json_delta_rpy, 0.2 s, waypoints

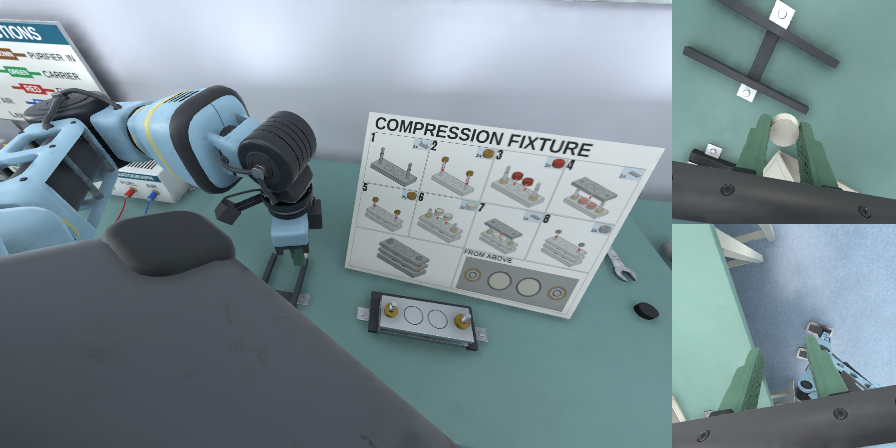R 340 -371 172, 1 -1 -100, -87 -49 -1, 41. L 341 261 89, 0 0 -100, 73 69 0, 26. Base. Head 39 50. Camera 180 48 470, 50 40 -76, 62 -78 0

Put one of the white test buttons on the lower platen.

{"right": {"position": {"x": 0.0, "y": -0.1, "z": -0.4}, "rotation": {"roll": 0.1, "pitch": 0.0, "yaw": 0.0}}, "left": {"position": {"x": 12.0, "y": -51.9, "z": 4.0}, "rotation": {"roll": 0.0, "pitch": 0.0, "yaw": -3.5}, "grip": 0.00}, "base": {"forward": 0.2, "left": -0.1, "turn_left": 0.0}}
